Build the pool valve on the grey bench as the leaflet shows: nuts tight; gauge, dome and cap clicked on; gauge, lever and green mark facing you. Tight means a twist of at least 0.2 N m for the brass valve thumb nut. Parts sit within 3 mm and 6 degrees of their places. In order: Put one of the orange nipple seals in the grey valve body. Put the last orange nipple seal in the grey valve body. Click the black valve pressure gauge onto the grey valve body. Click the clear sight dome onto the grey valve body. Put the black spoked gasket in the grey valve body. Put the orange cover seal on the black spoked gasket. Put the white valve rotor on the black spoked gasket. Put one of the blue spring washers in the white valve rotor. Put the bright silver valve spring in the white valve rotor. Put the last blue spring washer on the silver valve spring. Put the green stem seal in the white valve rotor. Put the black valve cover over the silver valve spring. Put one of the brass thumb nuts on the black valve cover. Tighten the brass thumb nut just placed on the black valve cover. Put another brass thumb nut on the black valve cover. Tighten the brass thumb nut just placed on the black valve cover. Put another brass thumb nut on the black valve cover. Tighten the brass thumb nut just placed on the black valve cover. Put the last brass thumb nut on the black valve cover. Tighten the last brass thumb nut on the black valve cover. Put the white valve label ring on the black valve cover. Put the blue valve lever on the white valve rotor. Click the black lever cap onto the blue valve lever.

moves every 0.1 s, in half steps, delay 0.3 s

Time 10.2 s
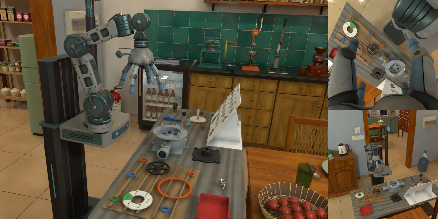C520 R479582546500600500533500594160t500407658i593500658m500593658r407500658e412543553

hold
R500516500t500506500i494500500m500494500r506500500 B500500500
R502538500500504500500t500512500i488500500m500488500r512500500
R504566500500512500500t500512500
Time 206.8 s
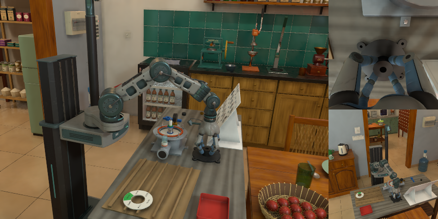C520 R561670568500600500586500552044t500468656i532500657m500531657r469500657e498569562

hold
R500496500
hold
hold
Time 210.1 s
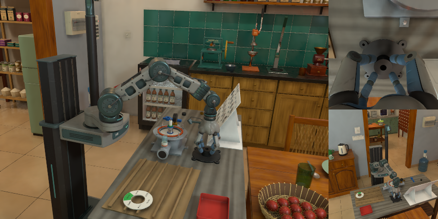C520 R561669568500600500586500552057t500462657i538500657m500538657r462500657e498569562

R500516500
R500518500
R500514500
hold
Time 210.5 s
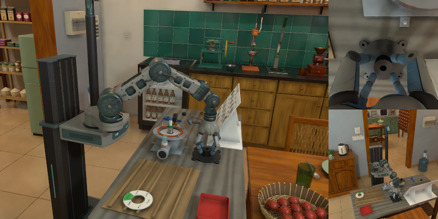C520 R561669568500600500586500552061t500460657i540500657m500540657r460500657e498570562

hold
hold
Rt500504500i496500500m500496500r504500500
hold
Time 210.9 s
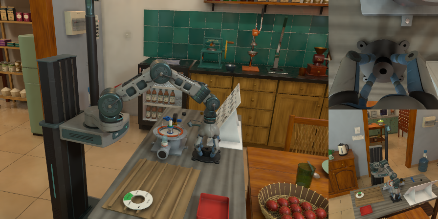C520 R561672568500600500586500552061t500460657i540500657m500540657r460500657e499571562

Rt500505500m500496500r504500500
Rt500505500i496500500m500496500r504500500
Ri496500500m500496500r504500500
Rt500505500m500496500r504500500
Rt500499500i499500500m500496500r504500500
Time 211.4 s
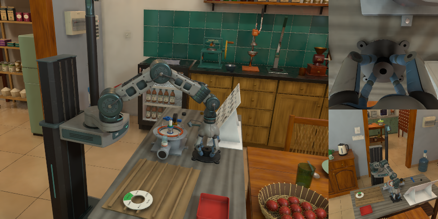C520 R561672568500600500586500552051t500465657i536500657m500536657r464500657e499571562

Rt500501500m500500501r500500501
Rt500510496i486500495m500486495r513500495
Rt500520492i472500488m500473488r527500488
Rt500526488i463500481m500463480r537500480
Rt500524488r535500480
R500492500i465500481
R500478500
R500462500t500523489r534500481
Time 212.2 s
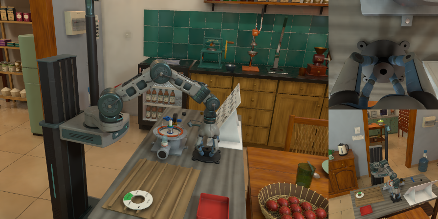C520 R561673568500600500586500552044t500469657i532500657m500532657r469500657e499571562

R500452500
R500460500
R500478500
hold
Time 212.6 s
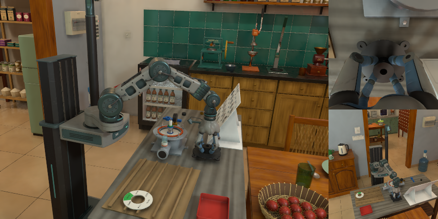C520 R561667568500600500586500552044t500469656i532500657m500532657r469500657e498569562

hold
hold
R500482500
R498464500
R488438506
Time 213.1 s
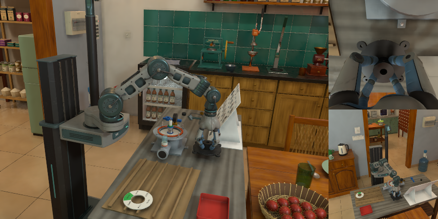C520 R561663568500600500586500552044t500469656i532500657m500532657r469500657e496567562

R476420512
R460412522
R446418530
R434426537
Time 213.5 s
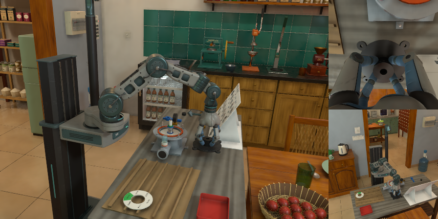C520 R560656568500600500586500551044t500469656i532500657m500532657r469500657e493563562

R424434543500502502500
R416442545
R412448549
R412456549
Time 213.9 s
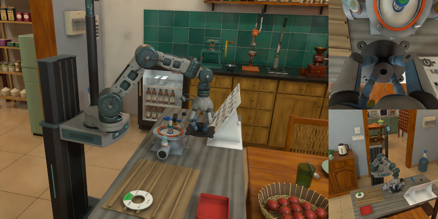C520 R550639574501600500586499551044t500469656i532500657m500532657r469500657e481553563

R412462549
R418476545
R430492539
R448514530502500502500
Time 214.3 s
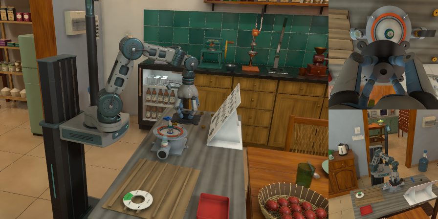C520 R532628584501600500586499550044t500469656i532500657m500532657r469500657e464545563

R466528520
R482528510
R494522504
hold
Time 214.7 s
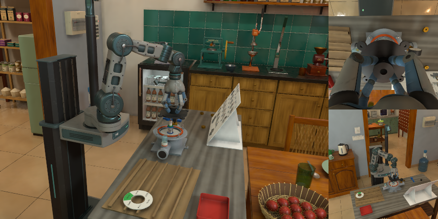C520 R518625591501600500586499550044t500469656i532500657m500532657r469500657e454542561

Rt500522490m501464479
R500498500
hold
hold
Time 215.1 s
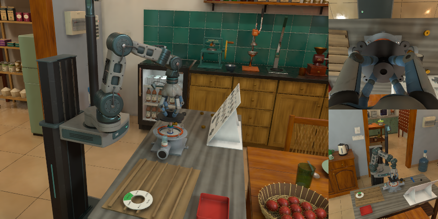C520 R514631593500600500586500550044t500469656i532500657m500532657r469500657e454542562

R500504500
R500510500
R500516500
R500518500
R500520500
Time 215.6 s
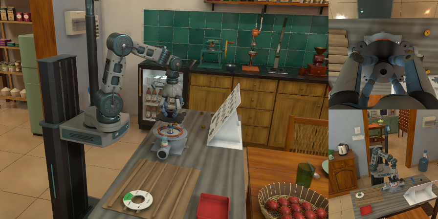C520 R515632593500600500586500550043t500469656i532500657m500531657r469500657e454542562

R500520500e506508502
R500526500e508508504
R498530500e508508504
R500526500
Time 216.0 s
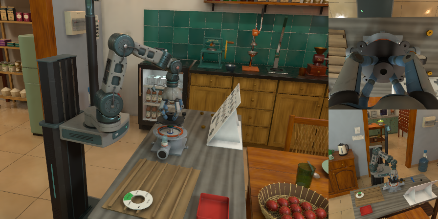C520 R515636593500600500586500550043t500469656i532500657m500531657r469500657e455543563

R500518498
hold
hold
hold
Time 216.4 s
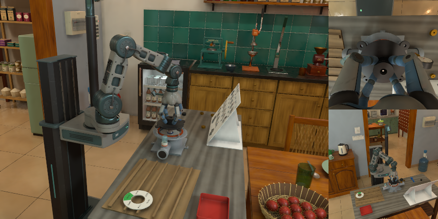C520 R515642593500600500586500550043t500469656i532500657m500531657r469500657e457544563

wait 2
R500502500
R500506500
R500510500
R500514500
